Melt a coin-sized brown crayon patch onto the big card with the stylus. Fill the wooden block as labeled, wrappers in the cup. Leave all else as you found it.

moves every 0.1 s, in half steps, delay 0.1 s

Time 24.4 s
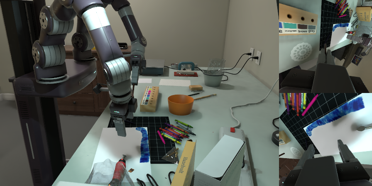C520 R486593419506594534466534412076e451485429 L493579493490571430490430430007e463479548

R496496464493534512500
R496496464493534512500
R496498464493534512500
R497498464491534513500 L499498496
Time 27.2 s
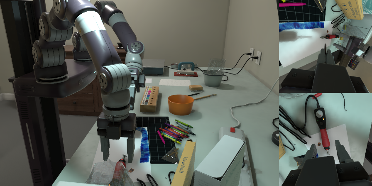C520 R483597377500600500401500514046e451494418 L489578419490571430490429430007e461499508

R499538502
R499532502
R497520503
hold
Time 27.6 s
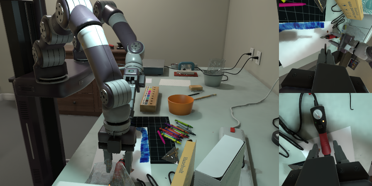C520 R483607377500600500401500514046e453500416 L489578419490571430490429430007e461499508

hold
R499496502500500498460
R499496502500500500460
R498498500500500500468
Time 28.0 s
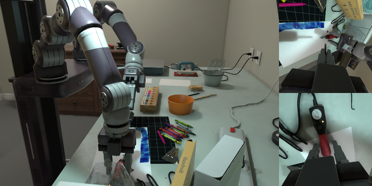C520 R483607377500600500401500514028e453500416 L489578419490571430490429430007e461499508

hold
hold
hold
R499482502
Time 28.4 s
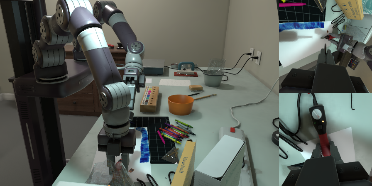C520 R483608377500600500401500514028e453500416 L489578419490571430490429430007e461499508

R499468504 L498498500
R500464510 L497504497
R503466520 L496510493
R503470530 L497512488
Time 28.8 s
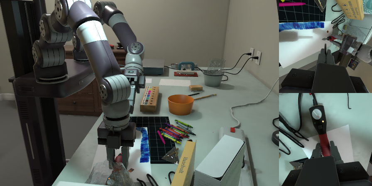C520 R484601379501600500401501514028e452495418 L489579418490571430490429430007e461500507

R502474534 L497510488
R502482524 L497504495500500500500
L498500500
R499498502500502500500
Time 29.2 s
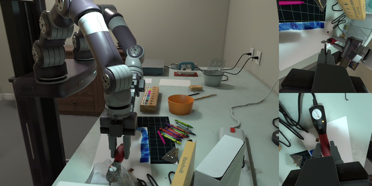C520 R484598384500600500401500514028e451492422 L489581416490571430491429430007e462503506

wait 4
R499496502
hold
R499496502
hold
hold
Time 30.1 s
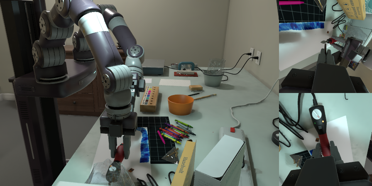C520 R484598384500600500401500515028e451492422 L489581416490571430490429430007e462503506

L496502499
L497506495
L496508493
L496508493
L497508495
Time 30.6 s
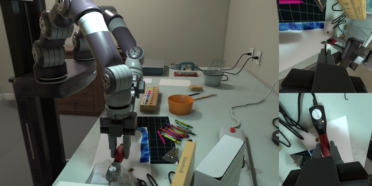C520 R484598384500600500401500515028e451492422 L489582415490571430490429430007e462504505

L497506495
L497502497
hold
hold
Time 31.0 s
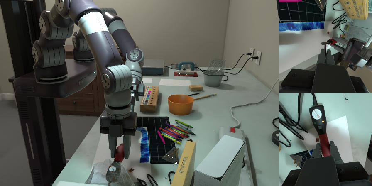C520 R484598384500600500401500515028e451492422 L489584413490571430490430430007e462506504

hold
hold
hold
hold
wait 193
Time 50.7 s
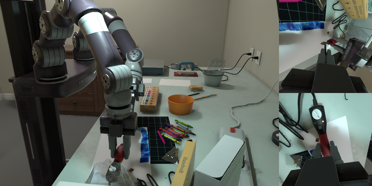C520 R484598384500600500401500515028e451492422 L489584413490571430490430430007e462506504

hold
hold
hold
hold
